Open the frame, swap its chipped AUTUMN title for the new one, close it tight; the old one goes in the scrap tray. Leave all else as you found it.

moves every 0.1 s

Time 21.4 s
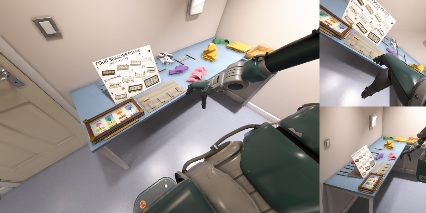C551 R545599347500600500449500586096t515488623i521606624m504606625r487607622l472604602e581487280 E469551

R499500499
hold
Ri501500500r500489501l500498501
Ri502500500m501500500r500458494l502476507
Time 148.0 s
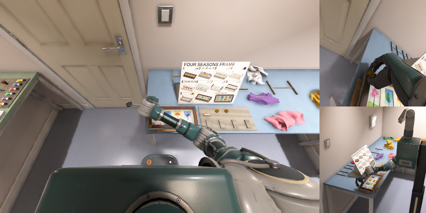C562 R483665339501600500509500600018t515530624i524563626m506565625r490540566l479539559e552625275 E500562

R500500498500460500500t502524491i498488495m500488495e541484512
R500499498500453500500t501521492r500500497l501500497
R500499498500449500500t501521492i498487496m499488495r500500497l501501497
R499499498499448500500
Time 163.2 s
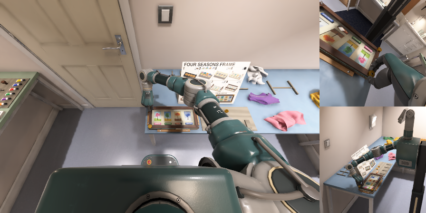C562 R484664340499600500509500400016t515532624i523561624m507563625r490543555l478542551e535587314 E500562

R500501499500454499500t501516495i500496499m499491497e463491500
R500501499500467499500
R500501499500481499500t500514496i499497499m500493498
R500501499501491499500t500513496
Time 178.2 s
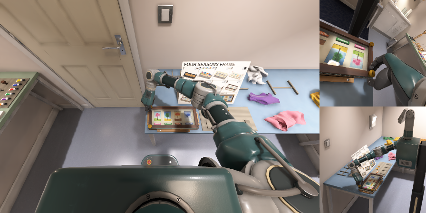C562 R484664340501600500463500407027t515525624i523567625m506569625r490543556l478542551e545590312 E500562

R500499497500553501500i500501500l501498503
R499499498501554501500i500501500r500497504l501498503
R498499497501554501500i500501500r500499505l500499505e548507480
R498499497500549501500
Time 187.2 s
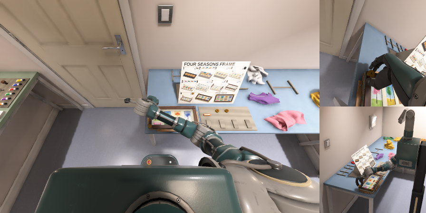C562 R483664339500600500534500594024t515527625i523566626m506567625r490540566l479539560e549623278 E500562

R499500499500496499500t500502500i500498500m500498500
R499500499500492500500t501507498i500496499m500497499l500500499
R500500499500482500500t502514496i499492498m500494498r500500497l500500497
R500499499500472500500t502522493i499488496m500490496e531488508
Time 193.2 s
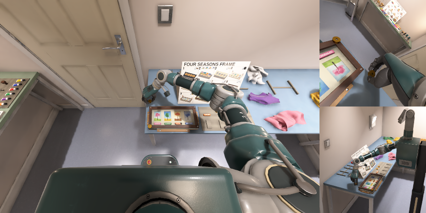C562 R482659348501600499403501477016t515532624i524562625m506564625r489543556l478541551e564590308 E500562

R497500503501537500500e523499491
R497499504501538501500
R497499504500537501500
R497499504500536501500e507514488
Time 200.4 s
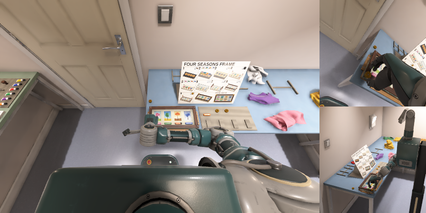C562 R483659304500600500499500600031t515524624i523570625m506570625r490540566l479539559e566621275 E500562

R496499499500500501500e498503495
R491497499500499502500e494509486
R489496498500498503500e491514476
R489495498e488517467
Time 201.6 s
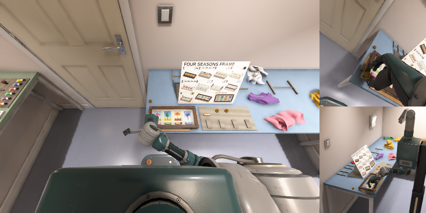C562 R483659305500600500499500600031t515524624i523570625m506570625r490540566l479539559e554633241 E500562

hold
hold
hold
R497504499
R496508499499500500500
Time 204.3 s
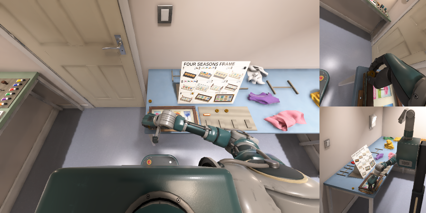C562 R482665304501600501405501530016t515531624i523561624m507563625r490540559l479539554e583614272 E500562

R500500500499449500500i499491497r500501498l500501498
R500500500499449500500e487475543
R499500500499448500500
R499500500500448500500r500501498l500501499
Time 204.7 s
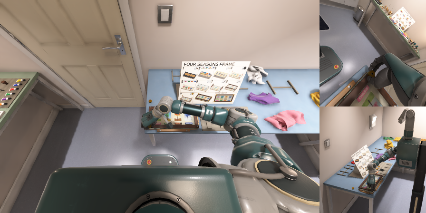C562 R483664304500600500410500456015t515531624i524560624m507563625r490541558l479540552e578602292 E500562

R498501500500448500500
R498501500500447499500
R497501500500447499500m499489496r499502499
R497501500500448499500
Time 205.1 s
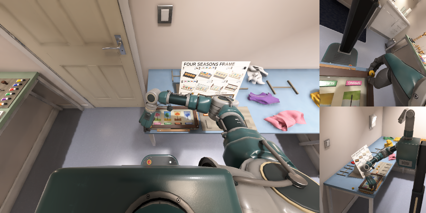C562 R483664305499600501458500409015t516532624i524561624m507563624r490542556l478541551e561599304 E500562

R497501499500448499500
R497501499500447499500t499522492
R496501499500447499500e457487513
R496501498501450499500e462487511
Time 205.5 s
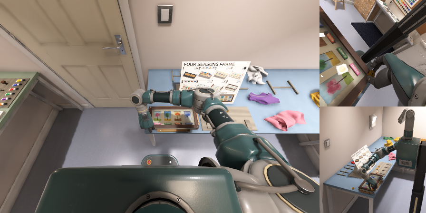C562 R483664305499600500543500410015t517532624i524561624m506563625r490543556l478541551e544594310 E500562

R496501498501461499500
R497501497500473499500t498520492i498492497
R497501497500486499500
hold
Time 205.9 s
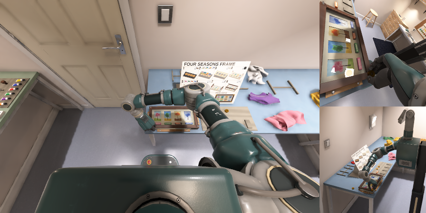C562 R483664305500600499576500435015t516532624i524561624m506563625r490543556l478541551e536590312 E500562

Rt498522492i498491497
hold
Rt499517494i498493498m500491497
R498501498t500506498i499498499m500497499
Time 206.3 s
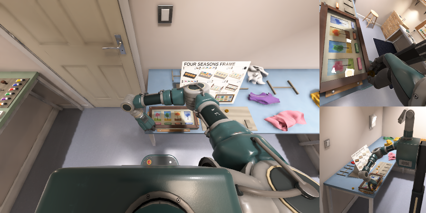C562 R483664305500600499577500436016t516532624i524562624m506563625r490543556l478541551e536590312 E500562

R499501499500501500500t500499500i500501500m500501500
R499501499501504500500t500499500m500501500
R499501499501508500500t500498500i500502500m500502500
R499500499500517500500t500498500i500502500m500502500
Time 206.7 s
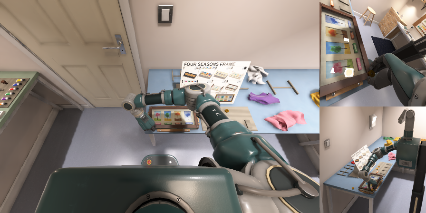C562 R483664305500600500570500429021t516529624i524564625m506566625r490543556l478541551e538591312 E500562

R500500499500528500500t500497500i500503500m500503500
R501500499500540500500t500498500i500503500m500502500
R501500498500548500500i500501500e534510491
R502500498500552500500
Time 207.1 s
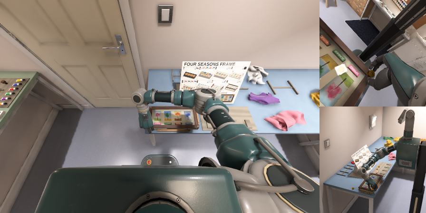C562 R483664305500600500515500401025t516527624i524567625m506568625r490543556l478541551e548595309 E500562

R501500498500552501500
R501500498500552501500
R500500498500553501500e545508477
R499499497500553501500t500499500i500501500r500499502l500499503
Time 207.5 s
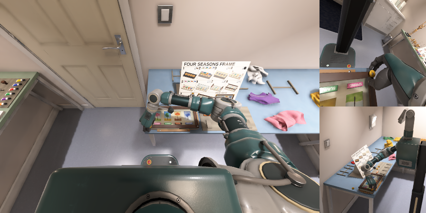C562 R484664305500600500440500420025t516527624i524566625m506568625r490543556l478541551e567600300 E500562

R499499497500552501500r500498506
R499500497500552500500t499498501i500502501m500501500r500499504l501498504
R498499498501552501500r501497504l501499504
R497499497501551501500r500498504l501499504
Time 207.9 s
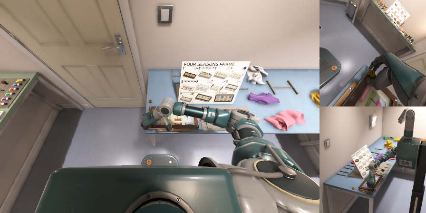C562 R483664304501600499403501476028t515525624i524568625m506569625r490541561l478539556e582604288 E500562

R497499497500550501500
R497499498501551501500r500500502
R497499499501552500500r500501502l500500501
R496499500501553500500l500500501
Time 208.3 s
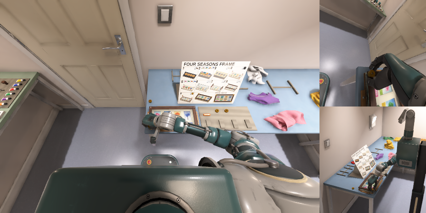C562 R483664304500600498418501558029t515525625i524568626m506569625r490540565l479539559e582616269 E500562

R497499500501553500500
R498499500501553500500r500500501
R498499501501552499500
R498499501501542499500
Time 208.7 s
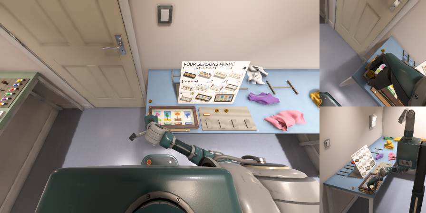C562 R482664304499600499481501598029t515525625i524568626m506569625r490540566l479539559e564630247 E500562

R499499500501528499500
R500500500501515499500
hold
hold
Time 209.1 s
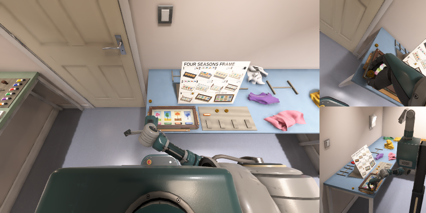C562 R482664305499600500500500600029t515525625i524568626m506569625r490540566l479539559e555633241 E500562

hold
hold
hold
R498500499
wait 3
Rt500506500i500495500m500495500
R499500499500499500500
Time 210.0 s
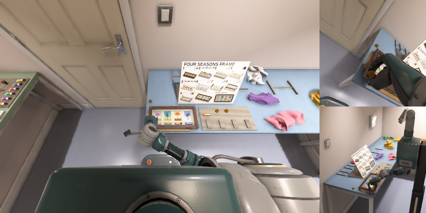C562 R482664304500600500500500600027t515526625i524568626m506568625r490540566l479539559e555633242 E500562

R499500499500496500500m500495500e506499506
R499500499500492499500t500506498i499497499m500498499e511497508
R499500499500482499500t501511497i499495498m500495498r500500497l501501498
R499500499500471500500
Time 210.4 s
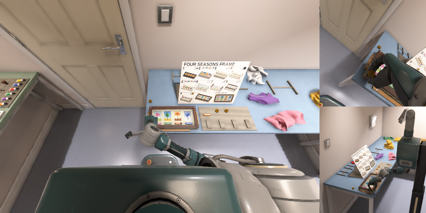C562 R482665304500600500485500599018t515531624i524563625m506565625r490540565l479539559e560631245 E500562

R500499499500460500500i499495499r500500497l501500497
R500499499500452500500t501512496i499495499m500494498r500500497l500500498e548474542
R500500499500448500500t500513496i499494499r500500497l500500498
R500500498500447500500t500514496i499493498m499492498r500500497l500500498
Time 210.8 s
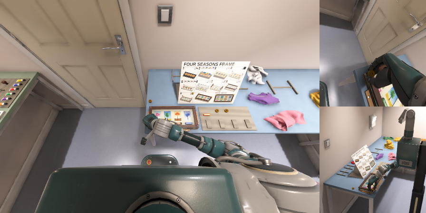C562 R482665304501600500433501575017t516532624i523563625m506565625r490540562l479540556e578621261 E500562

R500500499500447500500t500513496r500500497l500501498
R500500499499448500500t501511497i499495498m500494498l500501498
R501500500499449500500t500508497i500497499m501496498r500501497l500501498
R501501500499450500500t500505499i500499500m501498499l500501498e489473543
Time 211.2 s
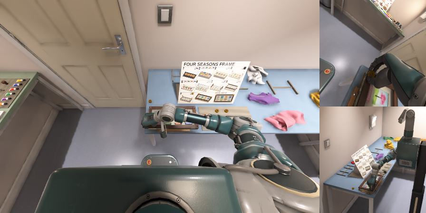C562 R483664304501600501400501496017t515532624i523562625m506564625r490540558l478541553e584605284 E500562

R500501500499449500500t499504499r500502499
R500501500499447500500t500508498i499497499m500496499
R499501501499447500500t500511497i499495499m500494498
R499501501500447499500t500510497i499496499m500495498r499501499
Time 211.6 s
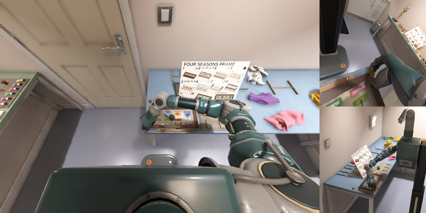C562 R483664305499600500431500428017t515531624i524562625m506564625r490542557l478541552e572599299 E500562

R498501500500447499500
R498501500500447499500l500500499
R498501500500447499500m500496499r500501499
R497501500501447499500t499511497m500495499
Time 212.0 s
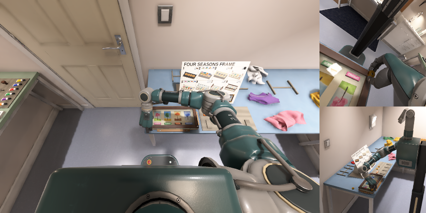C562 R483664305499600500502500400017t516531624i523562625m506564624r490543556l478542551e553595308 E500562

R497501500501447499500i500495499e456487514
R497501499501448498500
R497501499500458498500
R497501499500472499500t499509498i499497499m499496499
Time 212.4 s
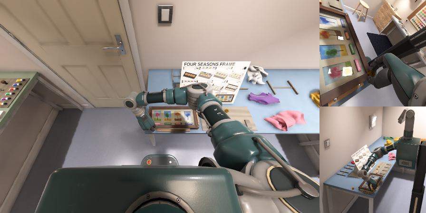C562 R483664305500600499568500427016t516531624i524562625m507564625r490543556l478541551e538590312 E500562

R498501499500485500500t498506498i499498499m499497499
Rt498505499i499499499m500498499r500500501l501500501
Rt498503499r500499502
R498501498t498506498i500497499m500497499l501499502
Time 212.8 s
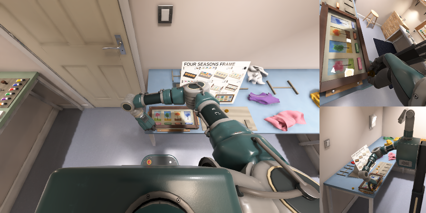C562 R483664306499600499577500436018t515531624i524563625m506565625r490543557l478541551e536589313 E500562

Rt499507498m500496499l500500501
R499501498501502499500t500503500i500499500m500499500r500500499
R499501498501505500500t500499500i499501500m500501500r500501499l500501499
R499501498501513500500t500499500i499502500m500502500
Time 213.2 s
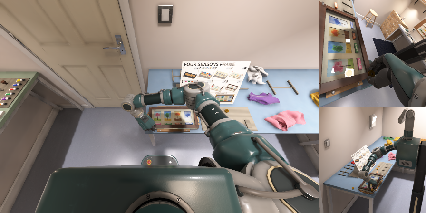C562 R483664305500600500575500433018t515531624i524563625m506565625r490543557l478541552e537590313 E500562

R500501499500523500500t500498500i500502500m500502500l500500499
R500500499500536500500t500497500i500503500m500503500e522507495
R501500498500547500500t500497500i500503500
R502500498500553500500m500501500
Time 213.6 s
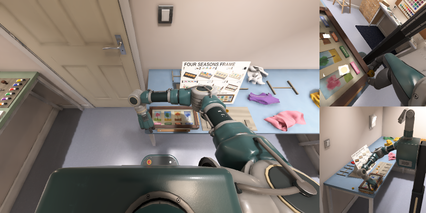C562 R483664305500600500533500406025t515527624i524566625m506568625r490543557l478542551e546593310 E500562

R502500498500554500500t500498500i500502500r500499502l501498502e545511486
R501500498500553501500t500498500
R500500498500553501500l501498503
R499500497500554501500r500500502
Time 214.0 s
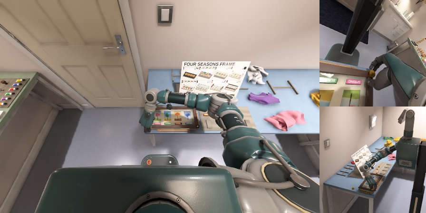C562 R484664305500600500455500411028t515525624i524568625m506568625r490542559l479539553e565598303 E500562

R498499497500554500500l500500504e543506473
R498499497500553501500r500497504l500500504
R498499498500551501500r500498504
R498499497500551501500r500499504e523522458
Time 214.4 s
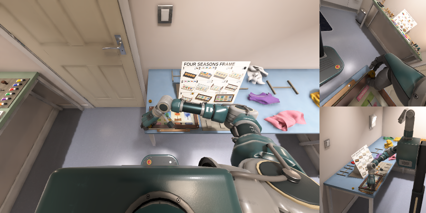C562 R483664304501600499405500469028t515525624i524568625m506569625r490540563l478539558e581601291 E500562

R497499498501551501500r500500502l501500502e514531450
R497499498501552500500r500500502
R497499499501553500500
R496499500501554501500
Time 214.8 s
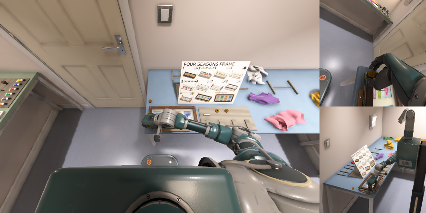C562 R483664304500600498406501535028t515525624i524568625m506569625r490540565l479539559e583615270 E500562

R497499500501554500500
R498499501501554499500
R498499501501554499500
R498499501501545499500
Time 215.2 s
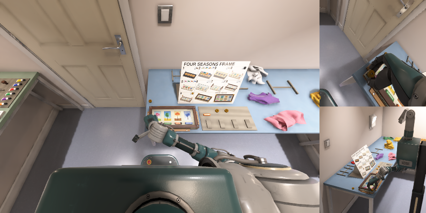C562 R482664304499600498469501595028t515525624i524568625m506569625r490540566l479539560e565630247 E500562

R498499500501532499500
R500499500501518499500
hold
hold
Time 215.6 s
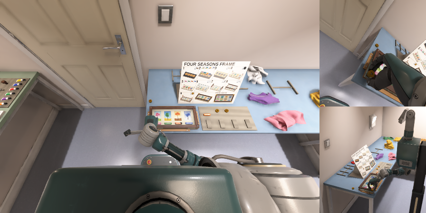C562 R482664304500600499499501600028t515525624i524568625m506569625r490540566l479539560e555633241 E500562

hold
hold
R498500499500499500500t500504500i500496500m500496500
R498500499500496500500
R499500499501492500500t500504500i500496500m500496500
